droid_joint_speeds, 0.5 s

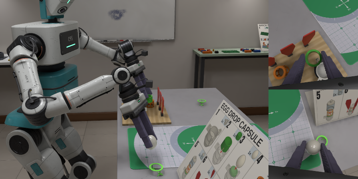R joints 41 45 -33 99 -138 90 39, 572 -333 100, 42 -7 -90, -18 -98 0, 43. L joints 55 32 -58 118 -135 100 57, 489 112 130, 43 -7 -90, -16 -99 0, 48. Torso joints 329. Base. Camera 715 -1294 589, -20 94 -29, 98 20 -1

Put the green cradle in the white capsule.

[0.16, -0.07, -0.26, 0.64, 0.15, 0.35, 0.31, 0.70, -0.12, 0.04, -0.15, 0.27, -0.09, -0.04, 0.08, 0.70, 0.001, 0.000, 0.000, 0.000]
